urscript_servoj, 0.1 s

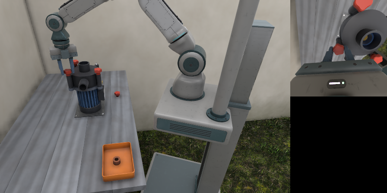R joints 0 38 18 84 -13 60 64, 623 122 1024, 0 0 -100, -67 -74 0, 36. Torso joints 559. Base. Camera 33 814 1401, 24 -82 -52, -96 -29 2
servoj([-0.0034, 0.6574, 0.3194, 1.4673, -0.2229, 1.0548, 1.1107])
rq_move(171)
set_torso([0.559])
set_base([0.000, 0.000, 0.0000])

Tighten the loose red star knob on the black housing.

servoj([-0.0794, 0.6483, 0.2006, 1.4675, -0.1390, 1.0415, 1.6088])
rq_move(193)
